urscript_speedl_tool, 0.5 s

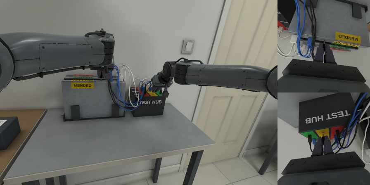R 115 239 724, -20 70 69, -96 0 -29, 10. L -165 159 633, -21 70 68, -96 0 -29, 10. Base. Camera 405, 3 35 94, 100 -10 0

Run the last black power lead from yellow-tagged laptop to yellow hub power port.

speedl(in_tool([0.019, -0.001, 0.014, 0.00, 0.00, 0.00]), a=5) # right
rq_move(255) # right
speedl(in_tool([0.018, 0.001, 0.016, 0.00, 0.00, 0.00]), a=5) # left
rq_move(255) # left
set_base([0.000, 0.000, 0.000])
